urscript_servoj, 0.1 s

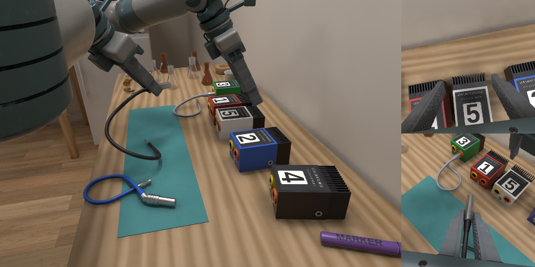R joints 85 10 -87 109 -128 74 69, 606 164 145, 49 41 -77, 58 -81 -7, 17. L joints 77 22 -66 73 55 -84 -139, 840 153 110, 44 -3 -90, -6 -100 0, 85. Torso joints 644. Camera 609 -478 353, 14 87 -47, 98 -18 -5
servoj([1.4922, 0.1672, -1.5143, 1.9041, -2.2391, 1.2964, 1.2063]) # right
rq_move(222) # right
servoj([1.3380, 0.3882, -1.1576, 1.2685, 0.9586, -1.4605, -2.4186]) # left
rq_move(86) # left
set_torso([0.644])

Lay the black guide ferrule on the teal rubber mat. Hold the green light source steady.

servoj([1.4587, 0.1809, -1.5629, 1.8895, -2.2119, 1.2171, 1.0437]) # right
rq_move(254) # right
servoj([1.3383, 0.3880, -1.1578, 1.2674, 0.9583, -1.4607, -2.4189]) # left
